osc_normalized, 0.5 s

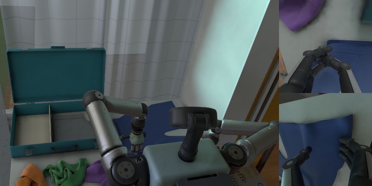R 385 -318 32, 27 0 -96, -96 -1 -27, 75, tips 0 -48 145, 23 45 147, 0 45 147, -23 45 146. L 468 47 71, 0 -1 -100, 100 1 0, 0, tips 0 -2 140, 23 8 140, 0 -16 149, -23 8 141. Base. Camera -599 484 1320, 75 -29 -59, -27 -95 13

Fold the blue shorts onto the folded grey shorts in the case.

[-0.020, -0.071, 0.032, -0.005, 0.190, 0.009, 0.03, 0.000, 0.045, 0.000, 0.000, -0.050, 0.000, 0.000, -0.058, -0.002, 0.000, -0.065, -0.001, 0.000, 0.000, 0.000, 0.000, 0.000, 0.000, 1.00, 0.000, 0.000, 0.000, 0.000, 0.000, 0.000, 0.000, 0.000, 0.000, 0.000, 0.000, 0.000, 0.000, 0.000, 0.000]
